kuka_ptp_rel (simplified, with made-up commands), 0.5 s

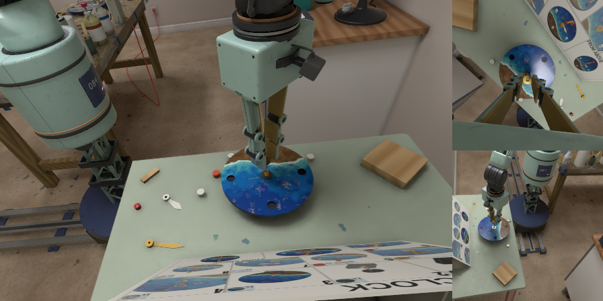R joints 36 47 99 -1 35 -167, 681 -478 119, -1 0 -100, -76 -66 1, 25. Torso joints 231. Camera 631 -840 493, -5 71 -70, 99 -3 -11

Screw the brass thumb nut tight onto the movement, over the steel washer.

PTP_REL {A1 0.00, A2 0.11, A3 -0.20, A4 0.00, A5 0.09, A6 0.00}
GRIP(0.0)
